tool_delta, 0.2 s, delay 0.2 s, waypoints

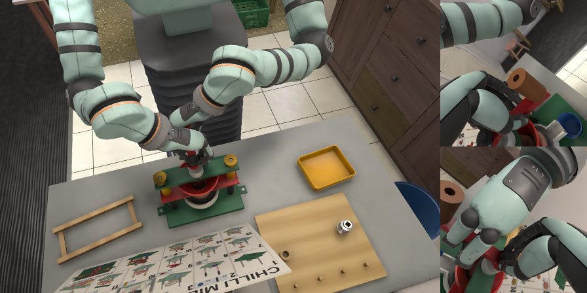R -69 496 280, 0 100 0, 100 0 5, 13, tips 13 26 104, 18 50 106, 4 52 105. L -85 508 343, -1 100 0, 97 1 26, 12, tips 13 -26 104, 19 -50 105, 3 -51 105. Base. Camera 734, -2 85 53, 100 3 0

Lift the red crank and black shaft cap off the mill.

R500500482501500501487t501522492i499485494m500494497 L500500500500500499488t503479492i498514494m500508497 B501499500
